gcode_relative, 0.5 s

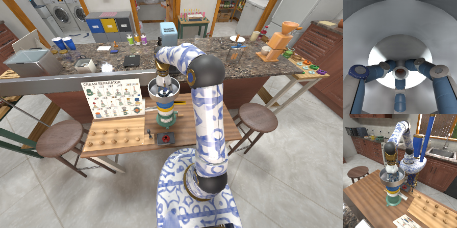R 555 125 278, -1 0 -100, 46 89 -1, 19, tips 0 -16 146, 15 9 146, -15 9 146. Base. Head -6 54. Camera 13 143 801, 58 -7 -81, -11 -99 0

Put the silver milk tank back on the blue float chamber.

G91 G1 X0.2 Y0.3 Z-4.0
M100 (thumb) 0.0 -26.1 14.2
M100 (index) 31.4 19.6 24.0
M100 (middle) -31.6 18.0 22.5
